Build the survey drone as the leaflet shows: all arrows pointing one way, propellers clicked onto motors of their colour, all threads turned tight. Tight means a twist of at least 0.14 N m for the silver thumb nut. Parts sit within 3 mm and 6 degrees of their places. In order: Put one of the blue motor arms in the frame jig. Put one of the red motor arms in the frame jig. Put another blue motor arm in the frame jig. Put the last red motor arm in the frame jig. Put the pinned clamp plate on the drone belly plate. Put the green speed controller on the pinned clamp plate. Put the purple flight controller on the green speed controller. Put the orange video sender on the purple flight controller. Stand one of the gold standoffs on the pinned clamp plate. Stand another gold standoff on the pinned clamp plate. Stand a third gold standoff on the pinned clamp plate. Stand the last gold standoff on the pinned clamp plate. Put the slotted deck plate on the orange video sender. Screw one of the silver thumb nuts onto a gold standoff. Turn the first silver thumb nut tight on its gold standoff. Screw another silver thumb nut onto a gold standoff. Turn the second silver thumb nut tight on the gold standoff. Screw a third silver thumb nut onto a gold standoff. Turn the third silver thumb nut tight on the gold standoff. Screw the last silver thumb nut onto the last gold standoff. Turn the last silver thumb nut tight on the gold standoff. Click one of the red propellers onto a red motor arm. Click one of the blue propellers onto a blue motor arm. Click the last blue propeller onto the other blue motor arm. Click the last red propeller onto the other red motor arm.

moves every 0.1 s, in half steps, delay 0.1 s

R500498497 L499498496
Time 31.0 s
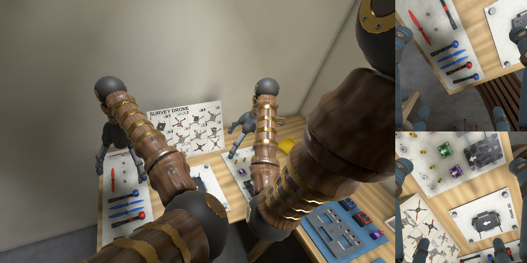C543 R563655397500600500422500437196t500390679i609500679m500609679r391500679e547617299 L441645365500600500578500563195t500610679i610500679m500390679r390500679e500582279

hold
L499496498
L496494501503500500500
L492490503
L488488504503500500500e488502507
L486484508504498502500e485504506
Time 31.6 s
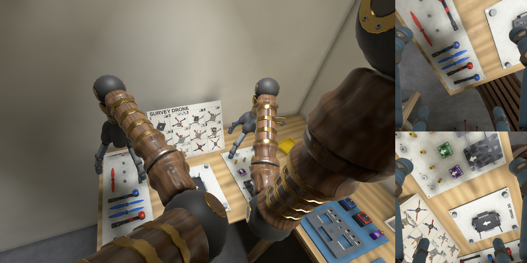C543 R563655397500600500422500438196t500390679i609500679m500609679r391500679e547617299 L440643367500600501578499563195t500610679i610500679m500390679r390500679e499582280

L482482509505498504500e485504506
L480478510505500504500e484502509
L478476511505500504500e483502510
L476472515506500505500e480502510
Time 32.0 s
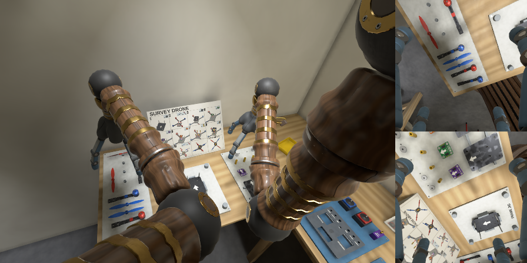C543 R563655397500600500422500438196t500390679i609500679m500609679r391500679e547617299 L436639369498600504578499563195t500610679i610500679m500390679r390500679e496583281

L474470515508500504500e477504510
L472468516508498504500e476504511
L469466516508498504500e473506510
L470464517509500506500e472506509
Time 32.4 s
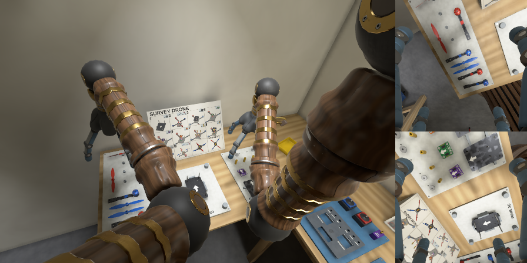C543 R563655397500600500422500438196t500390679i609500679m500609679r391500679e547617299 L430633374494599509577499564195t500610679i610500679m500390679r390500679e491584283

L469462516509500506500e470506507
R499498496 L470458517509502506500e469506508
L470458517510502507500e469508508
L471458514510500507500e468508507
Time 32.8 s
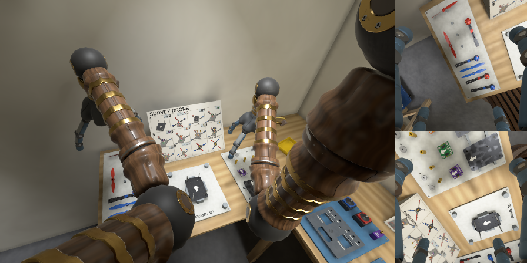C543 R563655397500600500422500438196t500390679i609500679m500609679r391500679e547617299 L423624379490598516578498563195t500610679i610500679m500390679r390500679e484586284

L472458513510502507500e464508505
L475458514510504507500e462508503
L477460512508502507500e461510504
L478460511508504507500e461510504
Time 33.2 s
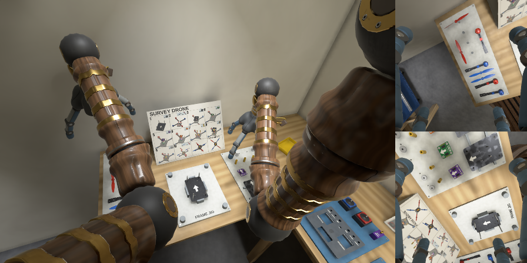C543 R563655397500600500422500438196t500390679i609500679m500609679r391500679e547617299 L417615383484596523579498562195t500610679i610500679m500390679r390500679e476589284

L482462509509506508500e460510500
L485462506509506508500e460512497
L488466504508506507500e460512497
L492470503506506505500e459512496
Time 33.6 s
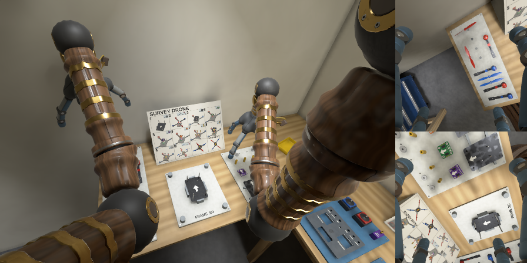C543 R563655397500600500422500438196t500390679i609500679m500609679r391500679e547617299 L413606386479594529581500559195t500610679i610500679m500390679r390500679e468592283

L498474501506508505500e460512493
L502478499505508506500e460512490
L505484496505508506500e459512488
L508488494504510505500e460512487
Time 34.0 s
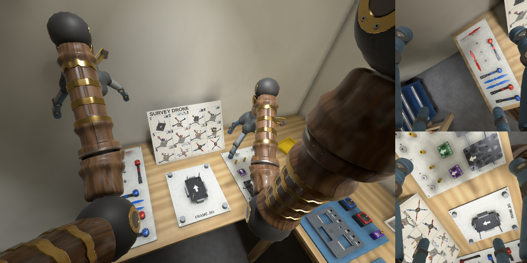C543 R563655397500600500422500438196t500390679i609500679m500609679r391500679e547617299 L413601387476591533584502554195t500610679i610500679m500390679r390500679e459595281

L514490492502514503500e460512487
L518490497502514503500e460510490
L517490500503516500500e458508491
L518486504504518499500e459502496
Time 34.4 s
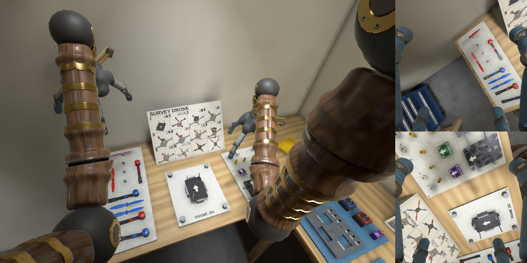C543 R563655397500600500422500438196t500390679i609500679m500609679r391500679e547617299 L416599387477590537589504545195t500610679i610500679m500390679r390500679e450597278

L516482508505520496500e459498498
L517478512506522495500e457496502
L514472515508524494500e455492506
L509466516510526493500e453490507
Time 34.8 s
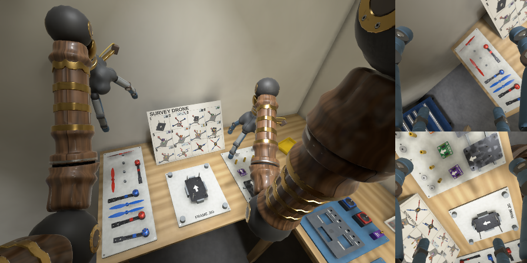C543 R563655397500600500422500438196t500390679i609500679m500609679r391500679e547617299 L421595390485589544595501531195t500610679i610500679m500390679r390500679e441597277

L508462517510526493500e452486509
L506460515510526493500e449484508
L504460512510526493500e448484507
L503462508511526494500e445486503
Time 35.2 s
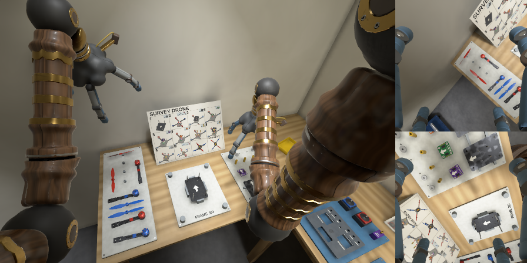C543 R563655397500600500422500438196t500390679i609500679m500609679r391500679e547617299 L423588394498586551599496512195t500610679i610500679m500390679r390500679e430594279

L502464503510526493500e446484501
L502468499508526494500e444484499
L501470494506526495500e442482496
L502474489506526495500e444484492
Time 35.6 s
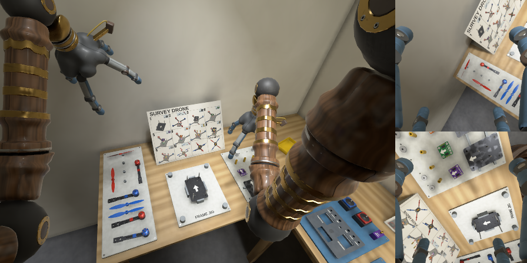C543 R563655397500600500422500438196t500390679i609500679m500609679r391500679e547617299 L424581396511583555599493492195t500610679i610500679m500390679r390500679e418591278

L501478484505524494500e444484489
L500482480504524495500e445484486
L499484476502524493500e446482485
L498486471501524494500e445482483
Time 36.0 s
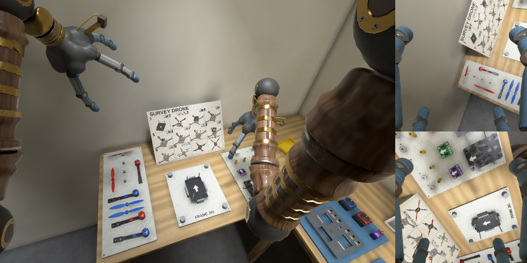C543 R563655397500600500422500438196t500390679i609500679m500609679r391500679e547617299 L425577392523580555596490473195t500610679i610500679m500390679r390500679e407588274

L499490468501522494500e446484481
L498494467500522493500e448484477
L497496462500520493500e449484475
L496498461500520493500e452484473
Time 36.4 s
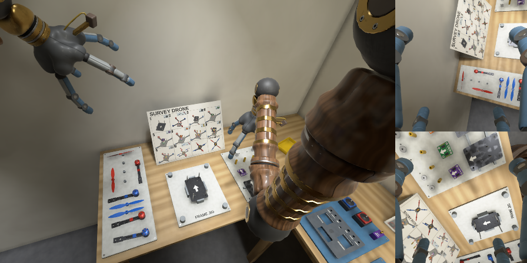C543 R563655397500600500422500438196t500390679i609500679m500609679r391500679e547617299 L425575386535579550590487458195t500610679i610500679m500390679r390500679e395585269

L494500459497520492500e454484472
L493502458497518492500e454482472
L492504456497516492500e457486470
L489504458497514492500e462486469
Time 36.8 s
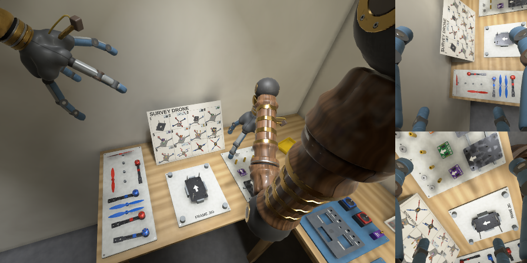C543 R563655397500600500422500438196t500390679i609500679m500609679r391500679e547617299 L425576377546578543582482446195t500610679i610500679m500390679r390500679e386583261

L486504461497514492500e463486468
L483508460498512494500e465488466
L480510463501510494500e468490464
L478508467502508496500e472490466
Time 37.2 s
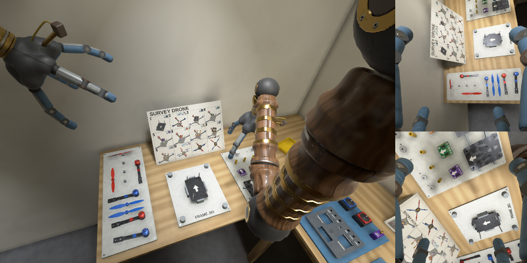C543 R563655397500600500422500438196t500390679i609500679m500609679r391500679e547617299 L422578369553576538576478439195t500610679i610500679m500390679r390500679e379581253

L476508471503506498500e475490466
L474512475504506499500e478492467
L470512477504504499500e479494468
L470512480506502501500e482496469
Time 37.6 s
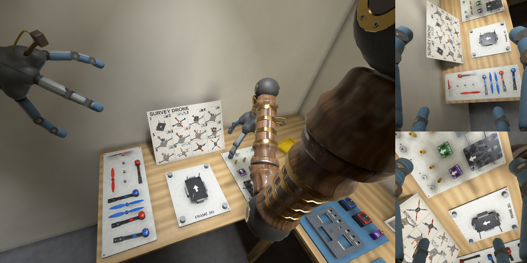C543 R563655397500600500422500438196t500390679i609500679m500609679r391500679e547617299 L417581363556574538572479434195t500610679i610500679m500390679r390500679e374580245

L471512482507502502500e486496471
L471510484507502502500e487496472
L472510486507500502500e488496474
L470510487507500502500e491498474
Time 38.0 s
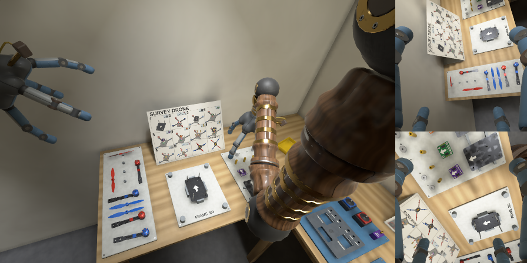C543 R563655397500600500422500438196t500390679i609500679m500609679r391500679e547617299 L410583360555573541572483433195t500610679i610500679m500390679r390500679e371580237

L473510488508500504500e492498476
L474508489506500505500e492498479
L477508490505500504500e494498482
L480508490505500504500e494498482
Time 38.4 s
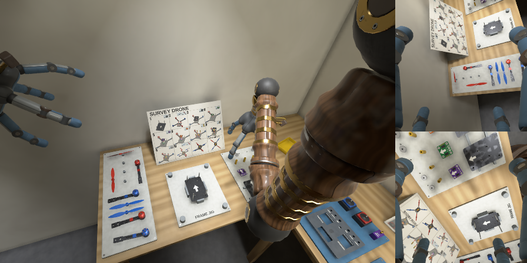C543 R563655397500600500422500438196t500390679i609500679m500609679r391500679e547617299 L404586358553572544572489432195t500610679i610500679m500390679r390500679e370580232

L481506492505500504500e495498484
L484504492505500504500e496498488
L487504492e497498490
L490504493502498503500e497498492
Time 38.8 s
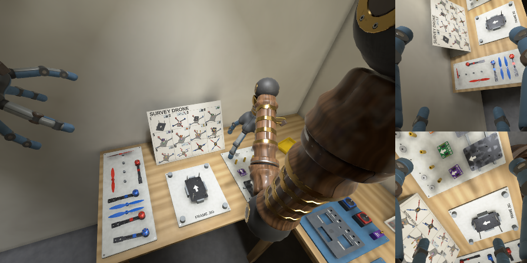C543 R563655397500600500422500438196t500390679i609500679m500609679r391500679e547617299 L400588357552572547573493431195t500610679i610500679m500390679r390500679e369580228

L491502494e498498494
L496500495503500500500e499498498
L499500496
L500500497
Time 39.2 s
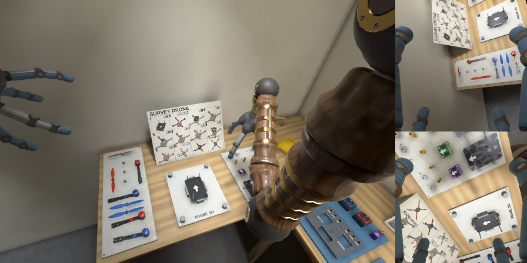C543 R563655397500600500422500438196t500390679i609500679m500609679r391500679e547617299 L398588356551571549573495432195t500610679i610500679m500390679r390500679e369580226

hold
hold
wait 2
L502498496
L504498495
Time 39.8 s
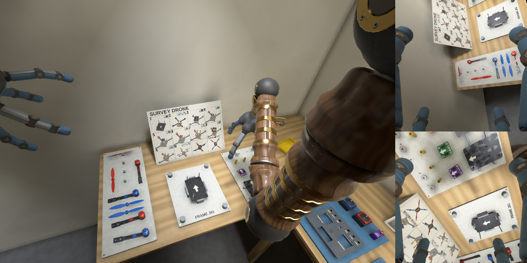C543 R563655397500600500422500438196t500390679i609500679m500609679r391500679e547617299 L398588356551571549573495432195t500610679i610500679m500390679r390500679e369580226

L504498495
hold
L500498497
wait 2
L501496494500500503500
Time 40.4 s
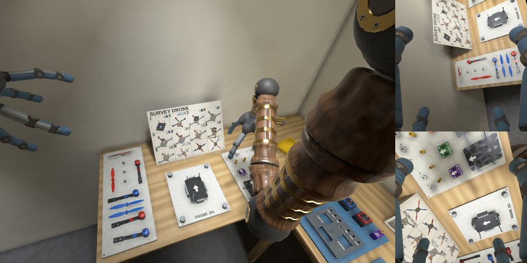C543 R563655397500600500422500438196t500390679i609500679m500609679r391500679e547617299 L398588356551571549573495432195t500610679i610500679m500390679r390500679e369580226

L498494491501502504500
L494490489502504506500e486486498
L492486486503506508500e479478496
L491482482503508510500e477474492
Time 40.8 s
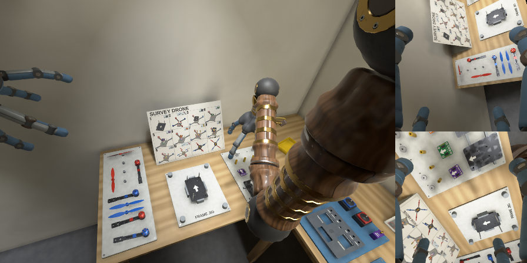C543 R563655397500600500422500438196t500390679i609500679m500609679r391500679e547617299 L397586354549573548571499430195t500610679i610500679m500390679r390500679e366578225

L490478477502510513500e474468492
L488476474502512516500e469462488
L486476468503514518500e468458484
L485476464503516520500e466454481
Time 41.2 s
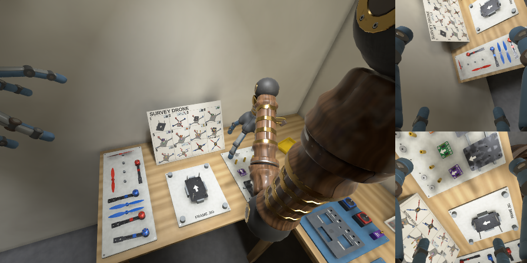C543 R563655397500600500422500438196t500390679i609500679m500609679r391500679e547617299 L393582349544577546564509424195t500610679i610500679m500390679r390500679e360570221

L484476459501518522500e463448478
L485478454501518522500e464444475
L486478451500518523500e466440471
L485482446498520524500e467438470
